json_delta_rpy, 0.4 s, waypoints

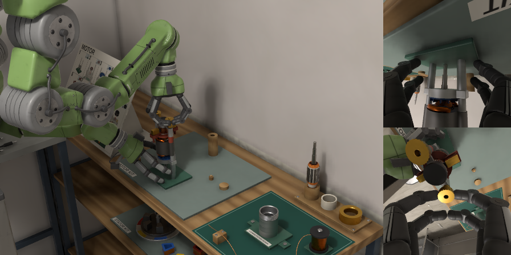R 432 -108 205, -7 -15 -99, 90 -44 1, 19, tips 18 -19 131, 18 16 131, -18 8 127, -18 -8 127. L 430 -49 41, 65 -37 -66, 48 88 -2, 92, tips 18 54 147, 18 -54 146, -18 -54 147, -18 54 147. Base. Camera -329 -1300 927, 51 73 -46, 81 -59 -5

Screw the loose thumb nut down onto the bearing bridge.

{"right": {"position": {"x": 1.5, "y": -0.7, "z": -0.8}, "rotation": {"roll": 0.0, "pitch": 0.1, "yaw": 0.1}, "grip": 0.19, "thumb": {"thumb_x": 0.0, "thumb_y": -3.1, "thumb_z": 0.1}, "index": {"index_x": 0.0, "index_y": 3.5, "index_z": 0.2}, "middle": {"middle_x": 0.0, "middle_y": 5.7, "middle_z": 1.8}, "ring": {"ring_x": 0.0, "ring_y": -5.7, "ring_z": 1.8}}, "left": {"position": {"x": -2.0, "y": 2.1, "z": -13.9}, "rotation": {"roll": 2.2, "pitch": -0.1, "yaw": 0.2}, "grip": 0.83, "thumb": {"thumb_x": 0.6, "thumb_y": -1.0, "thumb_z": -0.3}, "index": {"index_x": 0.0, "index_y": -13.6, "index_z": -1.3}, "middle": {"middle_x": 0.0, "middle_y": -0.7, "middle_z": -0.1}, "ring": {"ring_x": 0.0, "ring_y": 0.3, "ring_z": 0.0}}, "base": {"forward": -0.1, "left": 0.1, "turn_left": 0.0}}
